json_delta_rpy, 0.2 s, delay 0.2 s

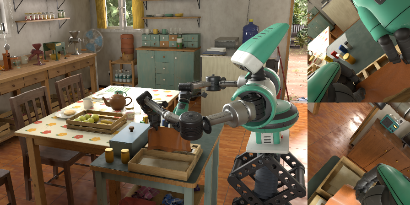R 385 128 978, 1 -1 -100, -4 100 -1, 0, tips 14 54 119, 19 60 126, 4 60 123, -13 56 121, -28 58 109. L 530 149 970, -1 0 -100, -3 100 0, 0, tips 20 -48 119, 21 -61 125, 5 -45 125, -13 -48 122, -28 -86 110. Base. Camera -79 1595 1594, 38 -88 -29, -92 -39 -2

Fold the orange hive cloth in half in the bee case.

{"right": {"position": {"x": -0.6, "y": 2.9, "z": -3.1}}, "left": {"position": {"x": 0.3, "y": 2.9, "z": -3.4}}}
